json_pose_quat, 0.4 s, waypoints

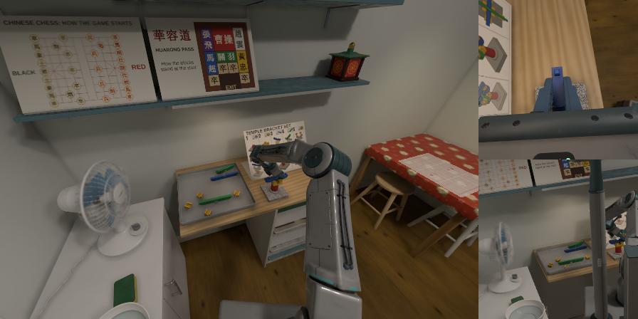R 712 -33 120, 24 -61 -75, -93 -36 0, 15. Base. Camera 11 155 745, 80 5 -60, 6 -100 0
{"arm": {"position": [0.712, -0.033, 0.120], "rotation": [0.198, 0.772, -0.529, 0.290], "gripper": 0.015}, "base": [0.000, 0.000, 0.000]}

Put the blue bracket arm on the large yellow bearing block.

{"arm": {"position": [0.713, -0.033, 0.115], "gripper": 0.009}}
